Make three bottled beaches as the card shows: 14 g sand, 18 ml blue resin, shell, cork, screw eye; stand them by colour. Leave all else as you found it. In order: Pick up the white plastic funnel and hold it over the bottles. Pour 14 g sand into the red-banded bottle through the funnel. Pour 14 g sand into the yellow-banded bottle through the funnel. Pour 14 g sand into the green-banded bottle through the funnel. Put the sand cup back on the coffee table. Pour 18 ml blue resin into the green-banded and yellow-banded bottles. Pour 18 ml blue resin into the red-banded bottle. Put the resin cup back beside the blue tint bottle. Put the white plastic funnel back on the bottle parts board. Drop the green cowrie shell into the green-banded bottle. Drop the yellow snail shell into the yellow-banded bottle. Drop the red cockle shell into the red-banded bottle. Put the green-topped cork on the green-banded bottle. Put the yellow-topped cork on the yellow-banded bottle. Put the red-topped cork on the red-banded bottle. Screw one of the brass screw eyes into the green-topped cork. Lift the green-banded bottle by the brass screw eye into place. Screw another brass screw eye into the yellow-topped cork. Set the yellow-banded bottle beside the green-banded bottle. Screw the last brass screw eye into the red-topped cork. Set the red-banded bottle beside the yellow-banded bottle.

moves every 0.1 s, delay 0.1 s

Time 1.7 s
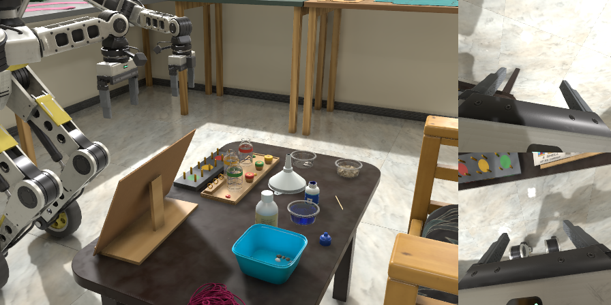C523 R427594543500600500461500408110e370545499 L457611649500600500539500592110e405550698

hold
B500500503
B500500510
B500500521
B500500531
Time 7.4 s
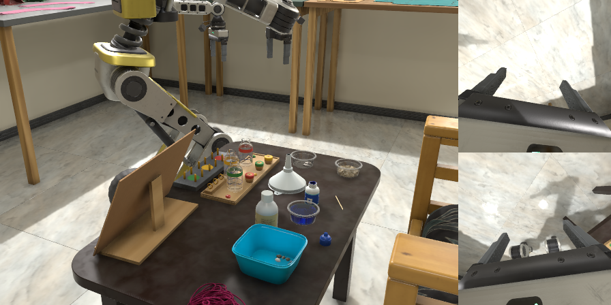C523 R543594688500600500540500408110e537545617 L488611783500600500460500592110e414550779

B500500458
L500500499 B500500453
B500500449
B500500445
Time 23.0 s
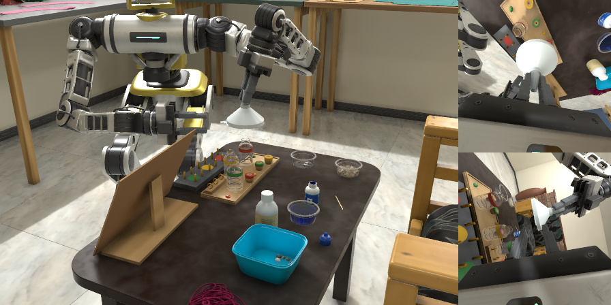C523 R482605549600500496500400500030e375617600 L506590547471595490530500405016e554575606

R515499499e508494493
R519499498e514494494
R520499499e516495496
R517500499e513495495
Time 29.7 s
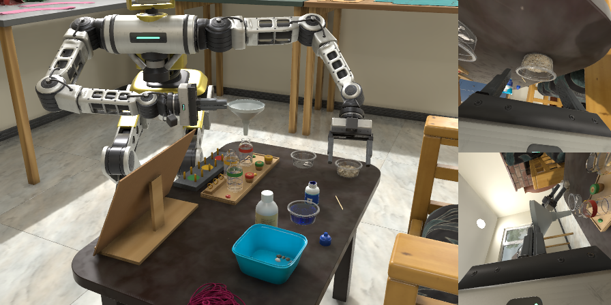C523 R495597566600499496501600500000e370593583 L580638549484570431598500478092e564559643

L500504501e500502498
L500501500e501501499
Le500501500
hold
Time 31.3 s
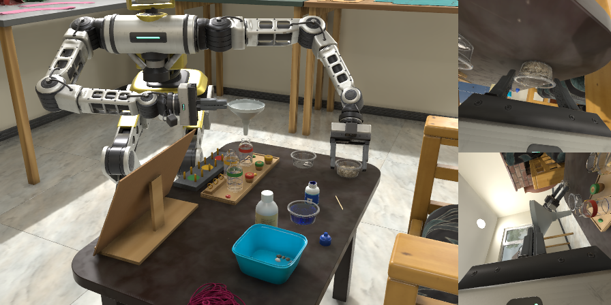C523 R495597566600499496501600500000e370593583 L580640550485571431598500478075e564560642

L500500500500500500496
L500500500500500500505
hold
hold
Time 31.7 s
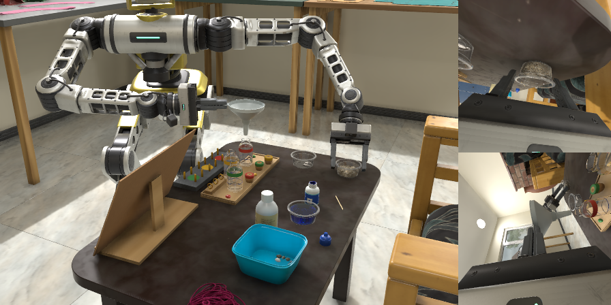C523 R495597566600499496501600500000e370593583 L580640550485571431598500478073e564560642

hold
L500500500500500500505
hold
hold
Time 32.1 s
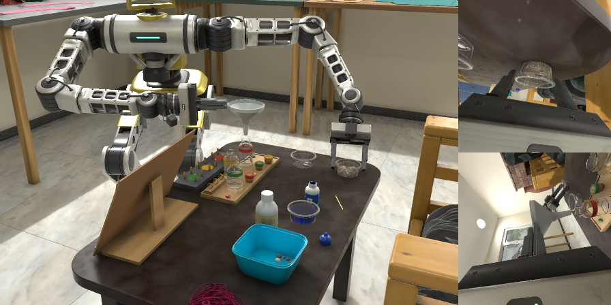C523 R495597566600499496501600500000e370593583 L580640550485571431598500478072e564560642

R500502500 L500496500
R500504500501500500500 L500489500
R499507501501500499500 L496478501500503500500
R499512501501500499500 L490468502502507500500
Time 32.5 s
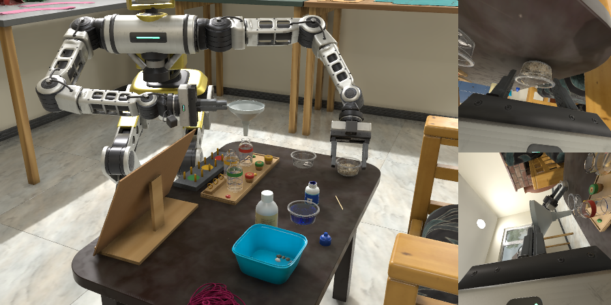C523 R495598566600499496501600501000e370594583 L580638550485571431598500478072e564560643

R499515500501500499500 L478465504506516498500
R500516500 L463469507511526496500
R500516500 L455473509513532493500
R500515500 L453475510513535491500
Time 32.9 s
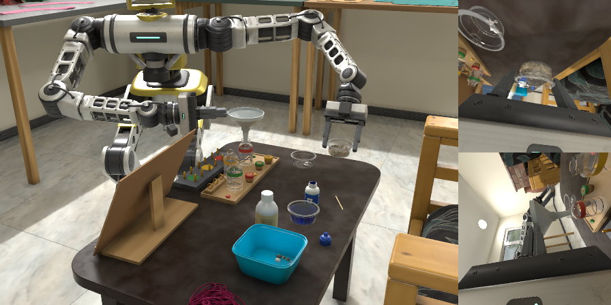C523 R495604566600497496503600502000e370599586 L570624552472578444590500456072e564555647

R500512500 L454475510512535490500
R500508500 L455475510510535489500
R500505500 L455475509508536487500
L456474508506536486500
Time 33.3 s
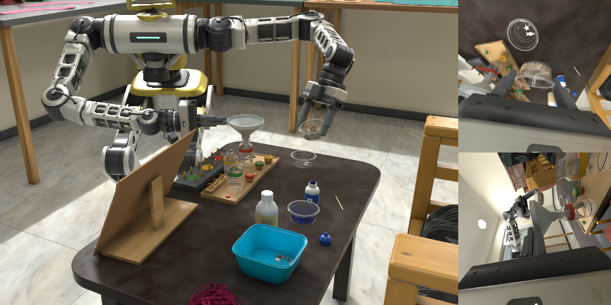C523 R495609566600497496503600502000e371602588 L550613557465590476555500417072e564557641

L457474508505535486500
L458474508503535485500
L458474507501535484500
L459474505499535484500e492506462
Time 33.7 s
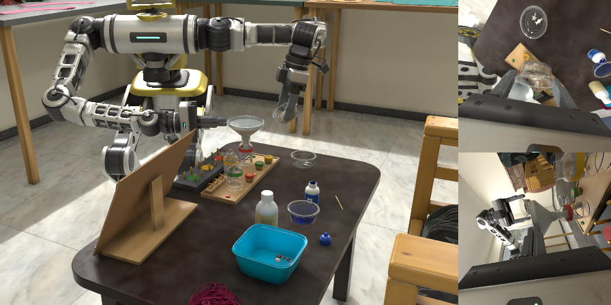C523 R495610567600497496503600502000e371602588 L532601560481598498505499400072e563561629

L467484503497528484500e492503468
L479500502495517483500e493502478
L488511502494508482500
L494513501493503482500
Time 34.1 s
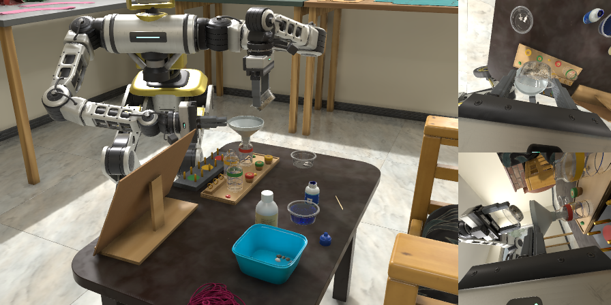C523 R495610567600497496503600502000e371602588 L518595562507600497464499407072e560563615

L497511501493501483500
L498505501494500484500e492499484
L498501501495500486500e495491487
Re500500500 L498499501496500490500e496487491
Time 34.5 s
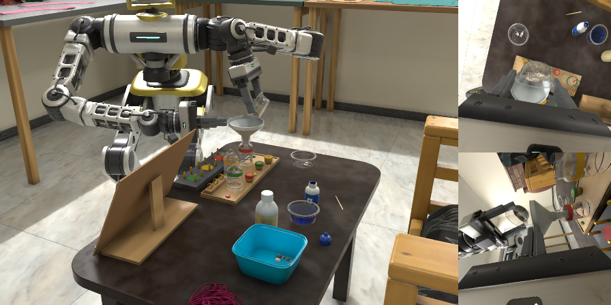C523 R495610567600497496503600502000e371602588 L516599563533594486461500408072e557564609

L499499500498500495500
hold
hold
hold
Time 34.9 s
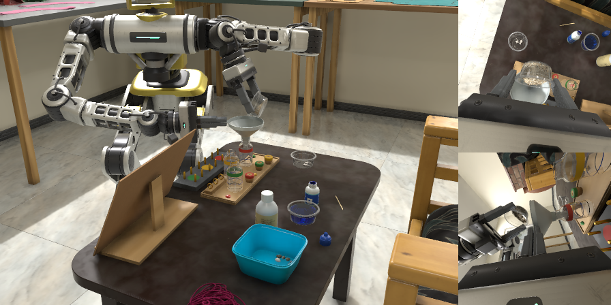C523 R495610566600497496503600502000e371602588 L515599563541589482461500408072e555561606

hold
hold
hold
L500501500499499498500e499497498
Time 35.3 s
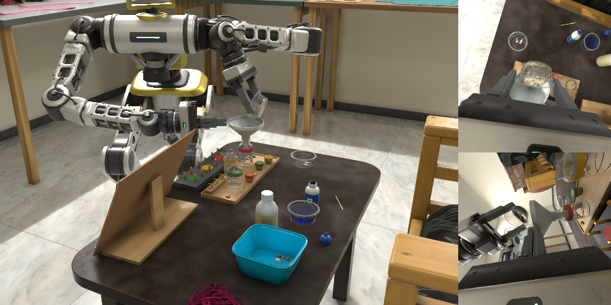C523 R495610567600497496503600502000e371602588 L515599563541589483461500408072e555561606

Re501499500 L499502501498499497500e498495497
R500500500 L498502501498500497500
L499501500499501496500e497495496
L499499500499500496500e498490496
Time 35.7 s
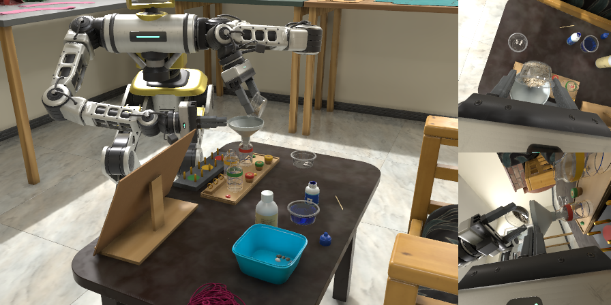C523 R495610566600497496503600502000e371602588 L515600563544588481462499408072e555560605

L499499500498500496500e496491495
L499500500498500496500
L500500500499500496500e496493495
L500500501499500497500e497492497
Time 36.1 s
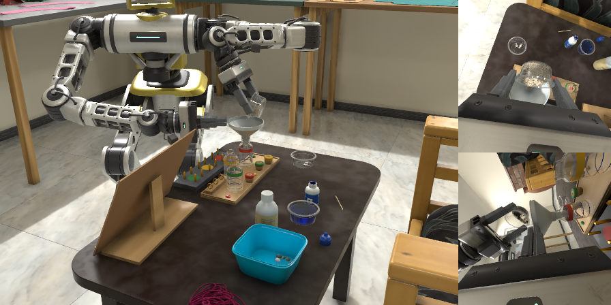C523 R495610566600497496503600502000e371602588 L515600563550584479462499408072e554557603

L499499501499500498500e498493498
hold
hold
hold
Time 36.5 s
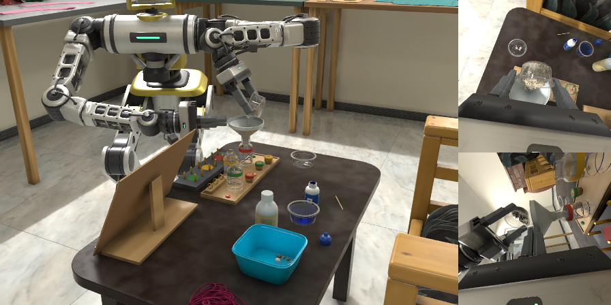C523 R495610566600497496503600502000e371602588 L515600563553582478462500408072e553554602

hold
hold
hold
hold
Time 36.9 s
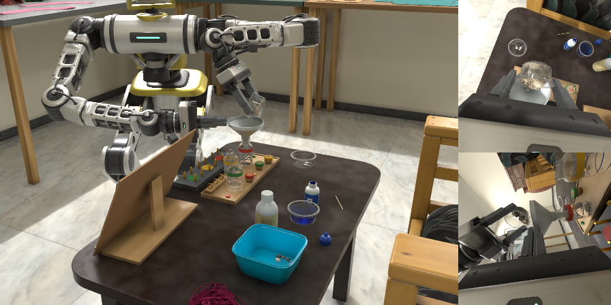C523 R495610566600497496503600502000e371602588 L515600563553582478462500408072e553554602

hold
hold
hold
hold
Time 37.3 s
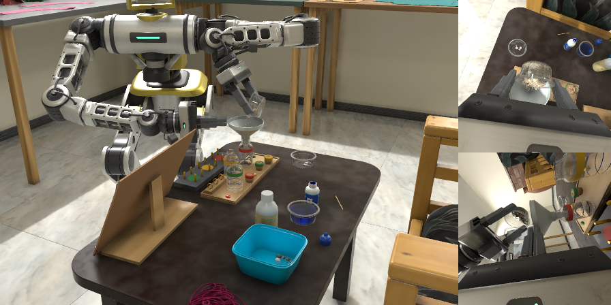C523 R495610566600497496503600502000e371602588 L515600563553582478462500408072e553554602

hold
hold
hold
hold
